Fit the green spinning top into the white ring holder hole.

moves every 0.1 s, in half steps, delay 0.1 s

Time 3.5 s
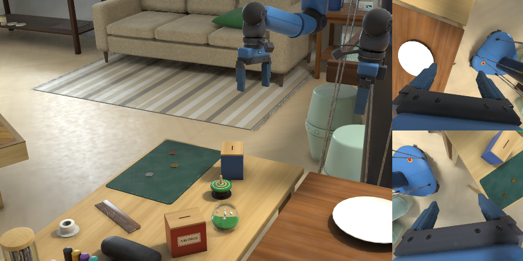C525 R537643635498599487419491442094e595604696 L605638574489599495536509593094e673605622

hold
B502497495
B507488484
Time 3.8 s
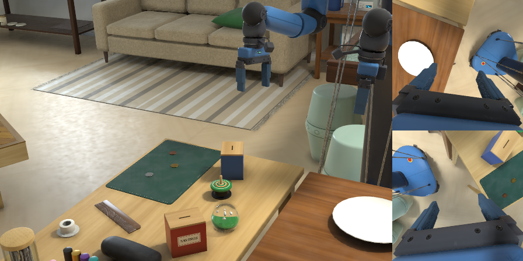C525 R537643635498599487419491442094e595604696 L604638574489599495536509593094e673605622

B512477469
B517466455
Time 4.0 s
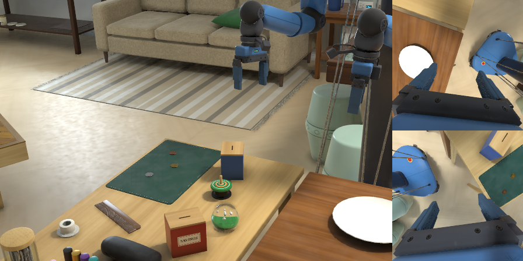C525 R534642640497599487417490444094e593604698 L599638576488599496539509592094e669605622

B522458443
B525452436
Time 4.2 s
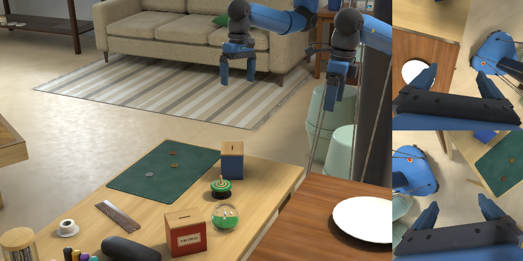C525 R522643652496599488413490451094e587604704 L582638584488599497546508588094e658605623

B525450432
B524451433
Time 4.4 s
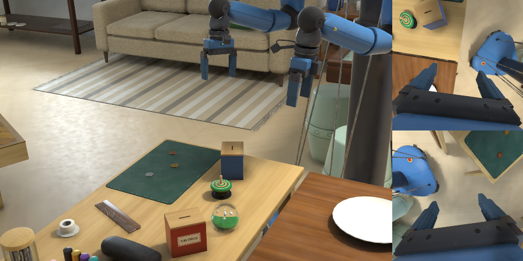C525 R507643669495599488409491460094e579604714 L559638596488599498555508583094e641605626

B522455437
B519461446
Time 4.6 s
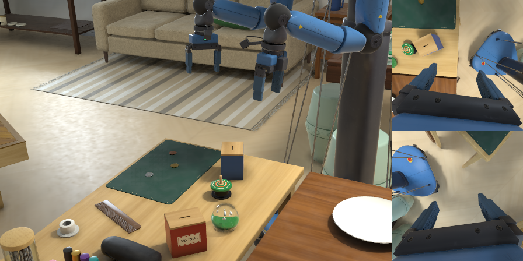C525 R495644688494599488405491470094e571604725 L540638609488599499563508577094e624605632

B515469458
B511480472
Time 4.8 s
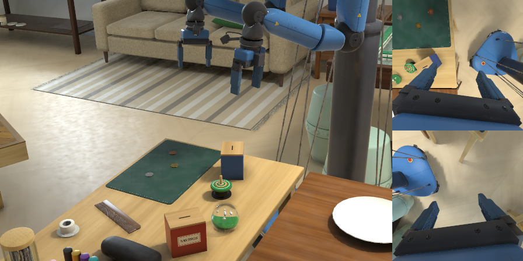C525 R488643704493599488403491477094e566604735 L527638622488599500569508572094e611605637

B505492487
hold
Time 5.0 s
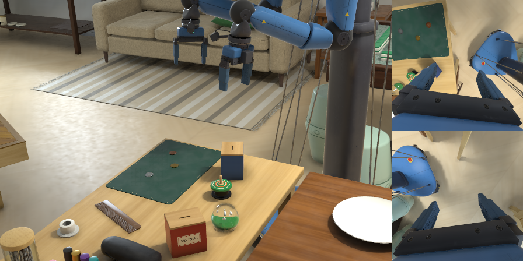C525 R485644711493599488402491481094e564604741 L521638628488599500572509569094e604605641

hold
hold
